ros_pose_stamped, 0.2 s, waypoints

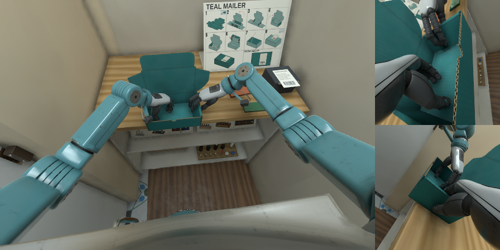R 540 -133 864, 3 20 -98, 13 97 21, 19, tips 16 57 121, 21 89 127, 5 91 125. L 543 35 858, 4 3 -100, -62 79 0, 45, tips 14 -17 125, 21 -77 126, 4 -77 125. Base. Head -8 57. Camera 121 -10 1396, 55 -8 -83, -14 -99 0
right_pose: {position: {x: 0.5400, y: -0.1326, z: 0.8637}, orientation: {x: 0.065, y: 0.993, z: 0.103, w: 0.007}}
right_gripper: {position: 0.0185}
right_thumb: {thumb_x: 0.0156, thumb_y: 0.0566, thumb_z: 0.1213}
right_index: {index_x: 0.0209, index_y: 0.0890, index_z: 0.1270}
right_middle: {middle_x: 0.0045, middle_y: 0.0912, middle_z: 0.1252}
left_pose: {position: {x: 0.5427, y: 0.0354, z: 0.8579}, orientation: {x: -0.327, y: 0.945, z: 0.006, w: 0.023}}
left_gripper: {position: 0.0452}
left_thumb: {thumb_x: 0.0141, thumb_y: -0.0169, thumb_z: 0.1247}
left_index: {index_x: 0.0211, index_y: -0.0768, index_z: 0.1256}
left_middle: {middle_x: 0.0044, middle_y: -0.0773, middle_z: 0.1252}
base: {forward: 0.0000, left: 0.0000, turn_left: 0.000}
head: {pan: -0.137, tilt: 0.987}

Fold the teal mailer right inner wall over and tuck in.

right_pose: {position: {x: 0.5412, y: -0.1308, z: 0.8638}, orientation: {x: 0.062, y: 0.990, z: 0.124, w: 0.006}}
right_gripper: {position: 0.0029}
right_thumb: {thumb_x: 0.0187, thumb_y: 0.0796, thumb_z: 0.1079}
right_index: {index_x: 0.0209, index_y: 0.0751, index_z: 0.1270}
right_middle: {middle_x: 0.0045, middle_y: 0.0842, middle_z: 0.1251}
left_pose: {position: {x: 0.5397, y: 0.0378, z: 0.8456}, orientation: {x: -0.323, y: 0.946, z: 0.017, w: 0.018}}
left_gripper: {position: 0.0459}
left_thumb: {thumb_x: 0.0117, thumb_y: -0.0181, thumb_z: 0.1246}
left_index: {index_x: 0.0227, index_y: -0.0790, index_z: 0.1263}
left_middle: {middle_x: 0.0044, middle_y: -0.0774, middle_z: 0.1252}
base: {forward: 0.0000, left: 0.0001, turn_left: 0.000}
head: {pan: -0.134, tilt: 0.987}
